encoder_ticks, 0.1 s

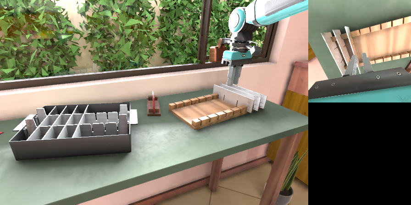R joints 16 -5 113 0 71 -10, 574 -142 878, 0 0 -100, 10 100 1, 18. Camera 153 513 1103, 76 -50 -41, -55 -84 0
2226,1994,3339,2052,2857,1934,18

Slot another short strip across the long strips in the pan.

2255,2002,3350,2052,2839,1896,18
